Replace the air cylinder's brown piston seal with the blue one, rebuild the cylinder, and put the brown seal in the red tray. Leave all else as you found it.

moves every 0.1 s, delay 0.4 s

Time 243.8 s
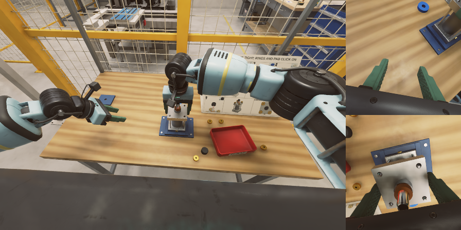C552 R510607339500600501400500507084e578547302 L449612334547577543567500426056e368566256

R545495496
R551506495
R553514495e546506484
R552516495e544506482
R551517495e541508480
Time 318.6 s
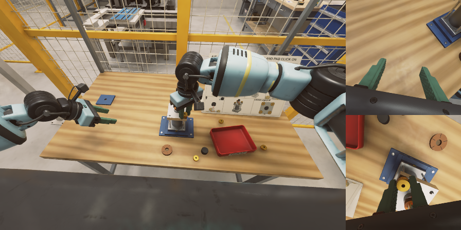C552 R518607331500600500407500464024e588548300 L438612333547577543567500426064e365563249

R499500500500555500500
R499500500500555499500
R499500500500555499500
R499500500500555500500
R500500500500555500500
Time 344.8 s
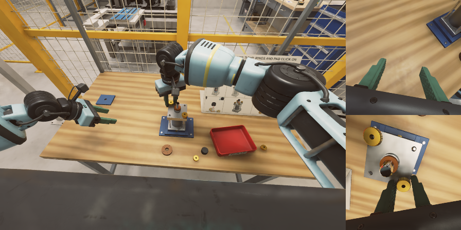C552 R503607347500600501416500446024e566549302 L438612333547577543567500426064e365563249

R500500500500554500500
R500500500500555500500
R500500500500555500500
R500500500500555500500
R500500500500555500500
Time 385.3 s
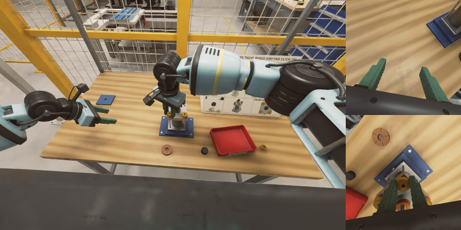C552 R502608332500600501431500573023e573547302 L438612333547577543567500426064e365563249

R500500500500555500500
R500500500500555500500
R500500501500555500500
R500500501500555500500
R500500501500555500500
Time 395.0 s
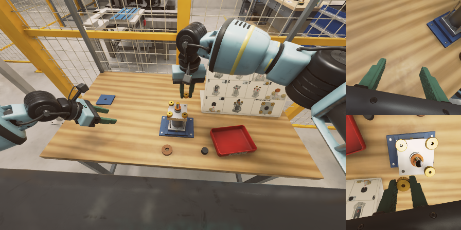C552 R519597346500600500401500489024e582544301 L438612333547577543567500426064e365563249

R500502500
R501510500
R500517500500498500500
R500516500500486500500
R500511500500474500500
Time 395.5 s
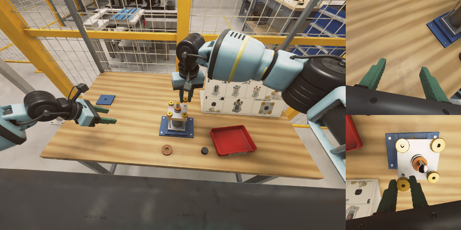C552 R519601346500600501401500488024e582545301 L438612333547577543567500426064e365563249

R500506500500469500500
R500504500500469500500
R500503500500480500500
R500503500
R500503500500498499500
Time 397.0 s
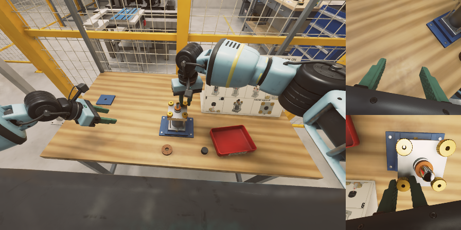C552 R519607347500600501400500502023e582548302 L438613333547577543567500426064e365564250

R499502500500556500500
R499502500501556500500
R499502500501555500500
R499502500500555500500
R499502500501556500500
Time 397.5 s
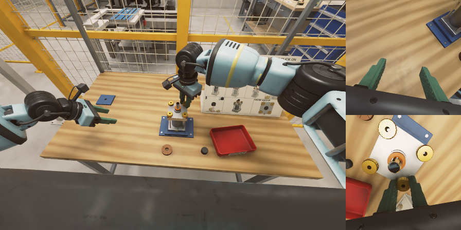C552 R519607347500600500453500588023e581548302 L438612333547577543567500426064e365563250

R499501500501556500500
R499501501500556500500e500498500
R499501501500556500500
R499501501501556500500
R499501501501556500500
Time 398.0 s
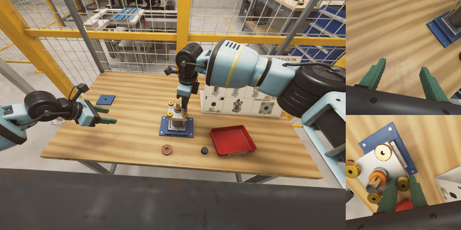C552 R519607346500600501552499585023e582549302 L438612333547577543567500426064e365563250

R499501501501556500500
R499501501500556500500
R500501501500555500500
R500500501501555500500
R500500501501556500500
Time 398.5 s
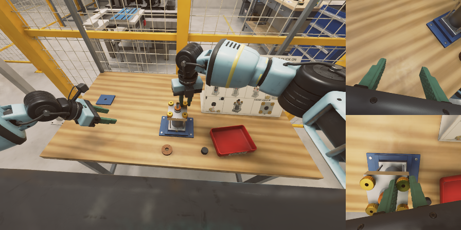C552 R519607346500600500600500497023e582548302 L438612333547577543567500426064e365563249

R500500501500555500500
R500500501500555500500
R500500501500551500500
R500500500500532500500
hold
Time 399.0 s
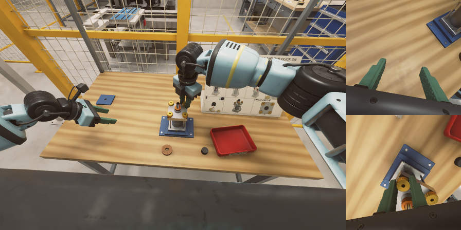C552 R519607346500600500547500412023e582549301 L438612333547577543567500426064e365563249

hold
hold
R500500500500477500510
R500500500500453500506
R500500500500446500500e500496500
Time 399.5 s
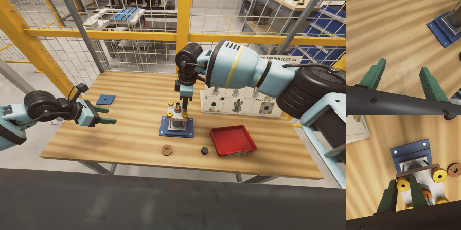C552 R519607346500600500489500401023e582549301 L438612333547577543567500426064e365563249

R500500500500446500500
R500500500500445500500
R500501500500445500500
R500500500500445500500
R500500500500445500500
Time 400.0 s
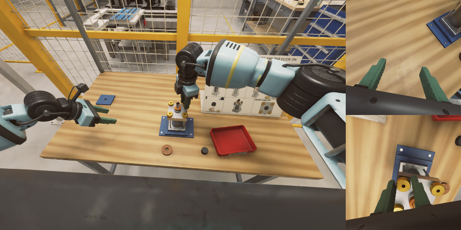C552 R519607346500600500552500415029e582548301 L438612333547577543567500426064e365563249

R500500500500445500500
R500500500500445500500
R500500500500446500500
R500500500500446500500
R500500501500445500500
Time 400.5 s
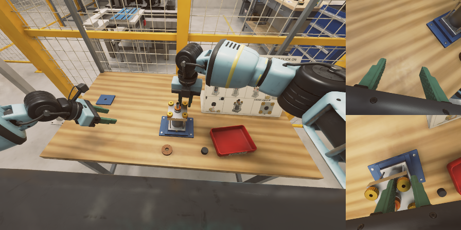C552 R519607346500600501600500503029e582548301 L438612333547577543567500426064e365563249

R500500501500445500500
R500500500499446500500
R500500499499446500500
R500500500500445500500
R500500500500445500500
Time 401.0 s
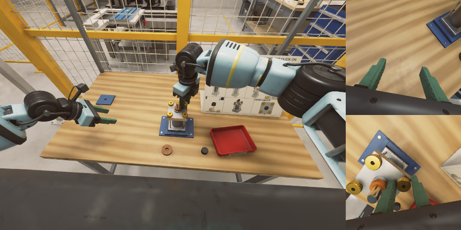C552 R519607346500600501547499588029e582548301 L438612333547577543567500426064e365563249

R500500500500445500500
R500500500500445500500
R500500500500446500500
R500500500500446500500
R500500500500445500500
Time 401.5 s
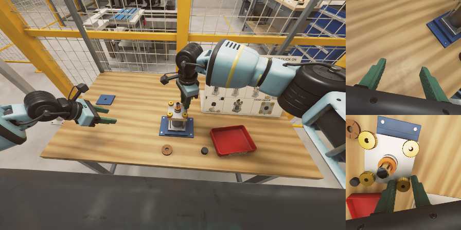C552 R519607346500600501447500585029e582548301 L438612333547577543567500426064e365563249

R500500500499445500500
R500500500499446500500e499496500
R500500500500449500487
R500500500500469500500
R500501500500495500500
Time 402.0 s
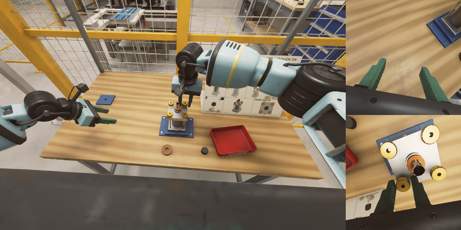C552 R519607346500600501400500497029e582548301 L438612333547577543567500426064e365563249

R500501500500523500500
R500501500500545500500
R500501500500554500500
R500501500500555500490
R500501500500555500500
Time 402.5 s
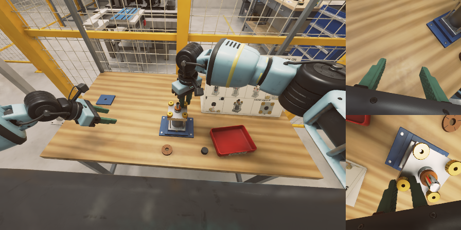C552 R519607347500600501414500449024e582547302 L438612333547577543567500426064e365563250

R500501500500555500500
R499501500500554500500
R499501500500554500500
R499501500500555500500
R499501500500555500500
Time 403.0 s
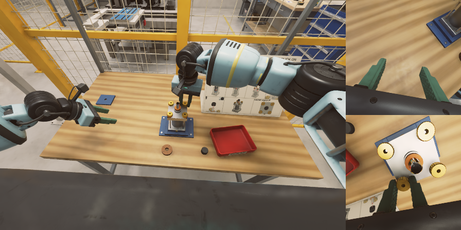C552 R519607347500600501411500546024e582548302 L438612333547577543567500426064e365563249

R499501500500555500500
R499501500500555500500
R499501500500555500500
R499501500500554500500e499497500
R499501501500555500500
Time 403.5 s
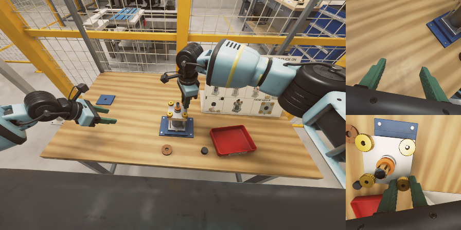C552 R519607346500600501495499600023e582548302 L438612333547577543567500426064e365563250

R499501501500555500500
R499501501500555500500
R499501501500555500500
R499501501500554500500
R500501501500554500500
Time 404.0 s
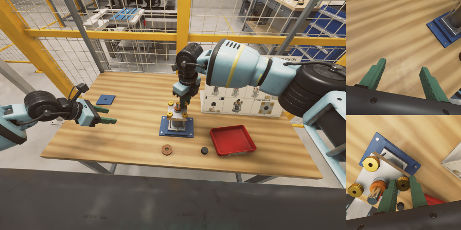C552 R519607347500600500584500554023e582548302 L438613333547577543567500426064e365564250

R500501501500555499500
R500501501500555499500
R500501501501555500500
R500501501501555500500
R500501501500555500500
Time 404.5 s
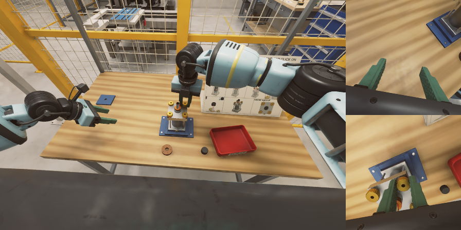C552 R519607346500600500589500455023e582549302 L438613333547577543567500426064e365564250

R500501500500551500500
R500501500500531500500
R500501500500511500500
hold
hold
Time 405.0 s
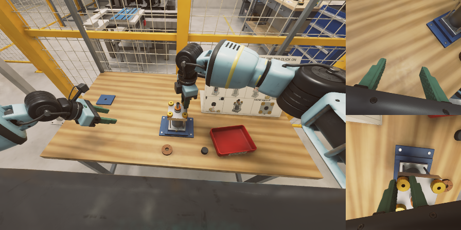C552 R519607347500600501506501400023e582549302 L438613333547577543567500426064e365563250

R500501500500476500510
R500501500500453500506
R500500500500445500500
R500500500500445500500
R500500500500446500500
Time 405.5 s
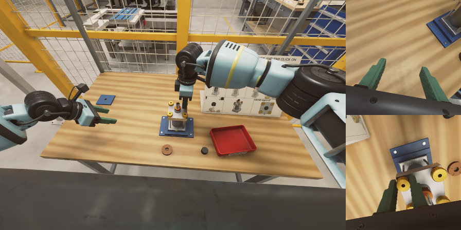C552 R519607347500600500491500400025e582549302 L438613333547577543567500426064e365563250

R500500500500445500500
R500500500500445500500
R500500500500445500500
R500500500500446500500
R500500500500446500500
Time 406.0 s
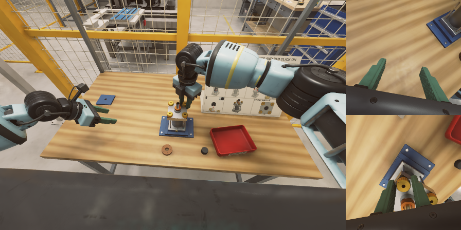C552 R519608346500600500581500442029e582549302 L438613333547577543567500426064e365563250

R500500500500445500500
R500500500500445500500e500496501
R500500500500446500500
R500500501500445500500
R500499501500445500500
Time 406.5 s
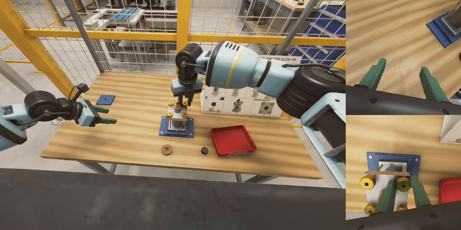C552 R519608346500600501591500542029e582549301 L438613333547577543567500426064e365563250

R500500500500446500500
R500500500500446500500
R500500500499445500500
R500500500499445500500
R500500500500445500500
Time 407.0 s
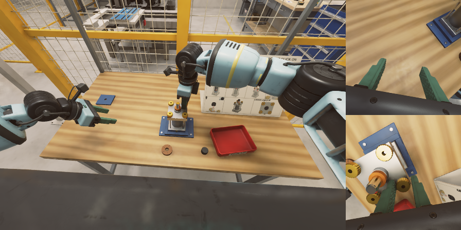C552 R519607346500600501509499600029e582548301 L438612333547577543567500426064e365563249

R500500500500445500500
R500500500500446500500
R500500500500446500500
R500500500500445500500
R500500500500445500500
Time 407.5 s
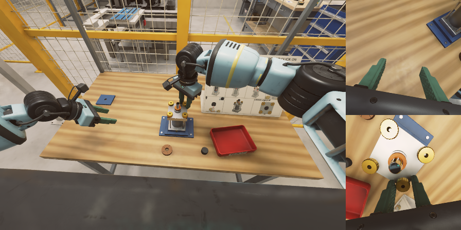C552 R519607346500600501418500558029e582548301 L438612333547577543567500426064e365563249

R500501500500449500487
R500501500500470500500
R500500500500495500500
R500500500500523500500
R500500500500545500500
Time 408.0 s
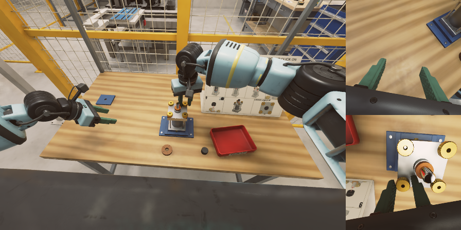C552 R519607346500600501409500459029e582548301 L438612333547577543567500426064e365563249

R500500500500553500490e499497500
R500500500500554500500
R500500500500555500500
R500500500500555500500
R500500500500555500500
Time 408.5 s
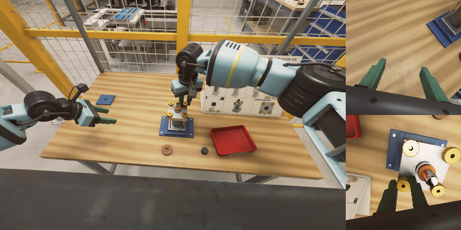C552 R519607346500600501401500487024e582548301 L438612333547577543567500426064e365563249

R500500500500555500500
R500500500500555500500
R500500500500554500500
R499500500500554500500
R499500500500555500500
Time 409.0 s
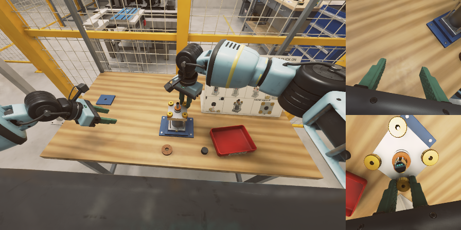C552 R519608347500600501439499579024e582548301 L438613333547577543567500426064e365563250

R500500500500555500500
R500500500500555500500
R500500500500555500500e499497501
R500500500500555500500
R500500500500554500500
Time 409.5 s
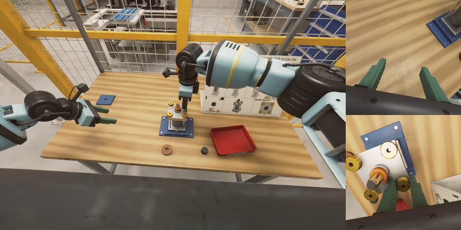C552 R519608346500600501538500593024e582549301 L438612333547577543567500426064e365563250

R500500500500555500500
R500500500500555500500
R500500500500555500500
R500500500500555499500
R500500500500554499500
